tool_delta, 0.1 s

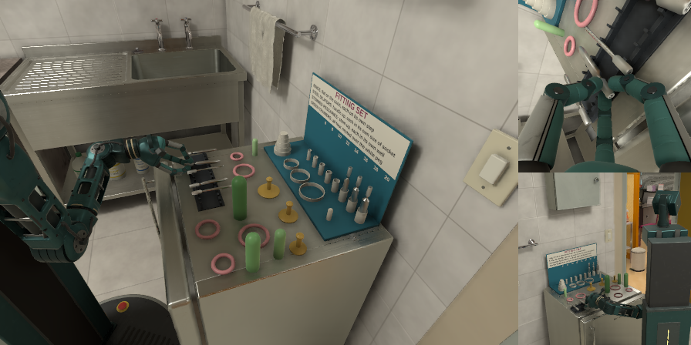R -224 552 757, 76 59 28, -56 80 -21, 9, tips 0 -12 153, 12 7 152, -11 7 152. Base. Camera 588, 1 61 79, 100 -2 0

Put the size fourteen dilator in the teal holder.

R500477486500500500491t500504498i495497497m505497497 B500500500
